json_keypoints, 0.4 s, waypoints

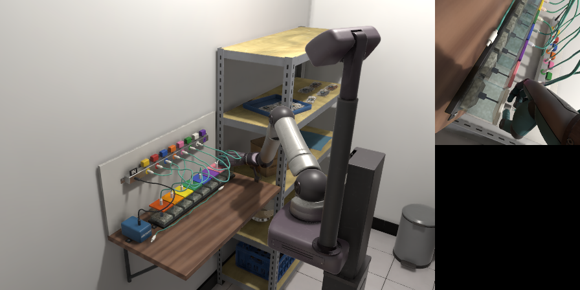R 660 -364 959, 86 -44 -25, 47 88 6, 8, tips 17 31 106, 18 63 108, 7 44 73, -10 40 63, -22 40 57. Base. Camera -328 1153 1854, 51 -76 -41, -83 -56 0
{"arm": {"points": [556.1, -311.2, 989.2, 653.2, -376.1, 958.5, 666.2, -351.5, 960.3], "thumb": [17.2, 30.8, 106.5], "index": [17.7, 63.4, 108.2], "middle": [6.5, 43.8, 73.0], "ring": [-9.7, 40.3, 62.6], "little": [-22.0, 40.1, 56.9]}, "base": [0.0, 0.0, 0.000]}

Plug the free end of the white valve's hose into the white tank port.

{"arm": {"points": [566.0, -313.0, 1021.1, 658.1, -377.1, 976.5, 671.3, -352.5, 977.0], "thumb": [17.4, 30.9, 106.5], "index": [17.6, 62.9, 108.1], "middle": [6.5, 44.0, 73.9], "ring": [-9.7, 40.4, 65.5], "little": [-21.7, 39.8, 58.4]}}
